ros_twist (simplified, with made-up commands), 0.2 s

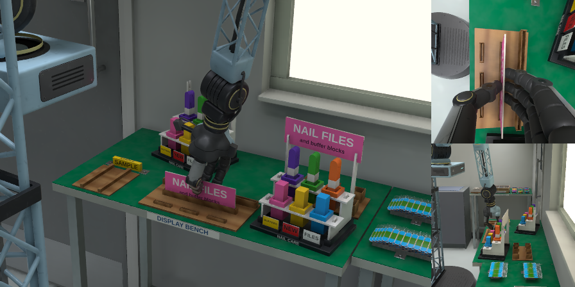R 479 -164 841, 7 26 -96, 99 6 9, 0, tips 0 -13 175, 30 9 178, 0 9 178, -30 9 178. Camera -756 -957 1605, 78 48 -41, 53 -85 2

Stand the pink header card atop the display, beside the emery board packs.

twist: {linear: {x: 0.000, y: -0.001, z: 0.024}, angular: {x: 0.00, y: 0.00, z: 0.00}}
gripper: {position: 0.000}
thumb: {thumb_x: 0.000, thumb_y: 0.000, thumb_z: 0.000}
index: {index_x: 0.000, index_y: 0.000, index_z: 0.000}
middle: {middle_x: 0.000, middle_y: -0.007, middle_z: -0.004}
ring: {ring_x: 0.000, ring_y: 0.000, ring_z: 0.000}
